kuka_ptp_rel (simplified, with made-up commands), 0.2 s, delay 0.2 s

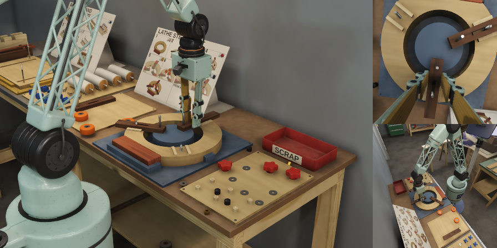R joints 86 21 124 0 35 4, 67 -576 65, 0 0 -100, 100 0 0, 37. Torso joints 10. Camera -1154 538 827, 67 -60 -43, -67 -74 -1

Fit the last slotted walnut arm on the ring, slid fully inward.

PTP_REL {A1 0.01, A2 -0.21, A3 -0.09, A4 0.00, A5 0.29, A6 0.00}
GRIP(48.1)
